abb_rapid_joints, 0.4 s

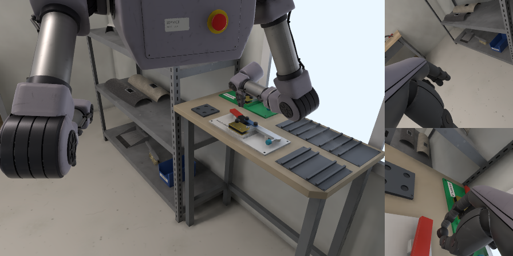R joints -18 21 107 -4 -50 29, 401 -418 71, 8 -12 -99, 96 -26 11, 3, tips 13 33 124, 21 59 125, 5 45 63, -12 42 56, -28 39 51. L joints -59 14 140 -2 -44 16, 180 300 116, 0 0 -100, -100 0 0, 96, tips 15 12 123, 26 -105 124, 5 -106 125, -16 -106 122, -40 -102 103. Torso joints 629. Base. Camera -663 224 628, 81 -31 -49, -36 -93 0
T_ROB_R: MoveAbsJ [-18.5,21.4,107.1,-4.3,-49.9,29.3], vmax, fine, tool0;
T_ROB_R: g_MoveTo 3.4;
T_ROB_R: Set_thumb [13.0,33.1,123.7];
T_ROB_R: Set_index [21.5,58.6,125.2];
T_ROB_R: Set_middle [5.0,44.6,63.0];
T_ROB_R: Set_ring [-11.7,41.9,56.2];
T_ROB_R: Set_little [-27.5,39.2,51.2];
T_ROB_L: MoveAbsJ [-59.2,14.1,139.5,-2.2,-43.7,15.7], vmax, fine, tool0;
T_ROB_L: g_MoveTo 96.0;
T_ROB_L: Set_thumb [15.0,12.0,123.1];
T_ROB_L: Set_index [25.9,-105.4,124.4];
T_ROB_L: Set_middle [5.0,-106.2,125.3];
T_ROB_L: Set_ring [-16.1,-106.3,121.7];
T_ROB_L: Set_little [-39.7,-102.0,103.2];
Set_torso [628.7];
Set_base [0.0,0.0,0.0];

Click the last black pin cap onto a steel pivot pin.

T_ROB_R: MoveAbsJ [-35.8,13.3,116.1,-25.5,-46.1,48.2], vmax, fine, tool0;
T_ROB_R: g_MoveTo 0.0;
T_ROB_R: Set_thumb [17.8,51.4,117.5];
T_ROB_R: Set_index [19.5,40.6,117.3];
T_ROB_R: Set_middle [5.0,44.2,63.1];
T_ROB_R: Set_ring [-11.6,42.4,55.7];
T_ROB_R: Set_little [-27.3,39.3,51.1];
T_ROB_L: MoveAbsJ [-59.3,14.1,139.5,-2.3,-43.6,15.7], vmax, fine, tool0;
Set_base [0.1,0.1,0.0];
